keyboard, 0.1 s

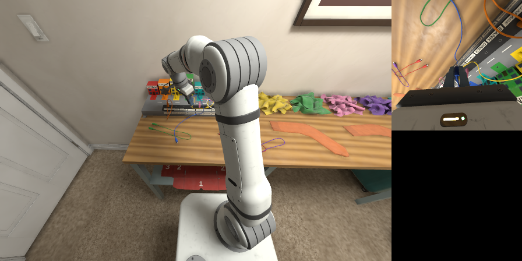R -28 440 579, 30 95 11, -59 9 80, 11. Base. Camera 578, 0 76 65, 100 0 0

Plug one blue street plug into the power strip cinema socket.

> a2 r4 w15 i4 e2 l4 x10
